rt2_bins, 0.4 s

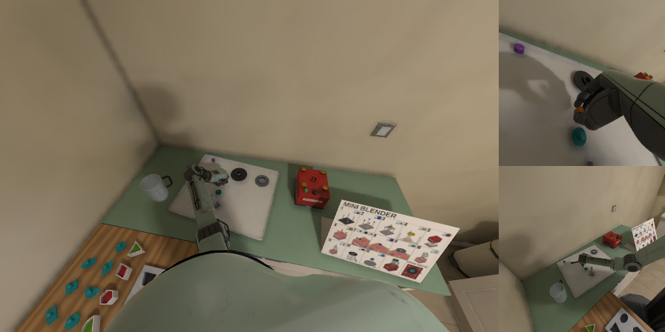R 702 -164 46, 1 -5 -100, 20 -98 6, 8, tips 20 41 148, 31 69 150, 8 68 150, -14 49 71. Base. Head -29 49. Camera 98 -37 893, 57 -31 -76, -48 -88 0

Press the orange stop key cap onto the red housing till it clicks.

0 128 128 133 128 128 128 255 128 128 128 128 128 128 128 128 128 128 130 126 128 128 128 128 128
